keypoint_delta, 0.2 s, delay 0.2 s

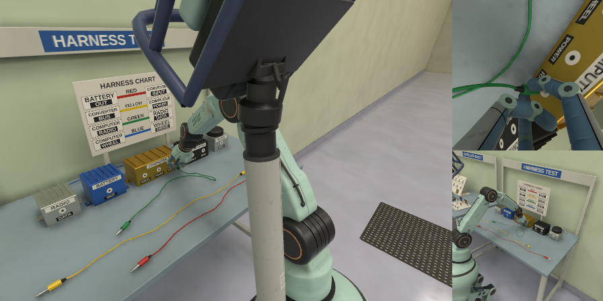R -218 589 949, -36 87 34, -63 -50 60, 19, tips 0 28 101, 12 1 142, -13 1 142. Base. Camera 638, 1 46 89, 100 -2 0

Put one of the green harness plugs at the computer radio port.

R490500509490492509508506492t500500500i479498488m521498489 B500500500
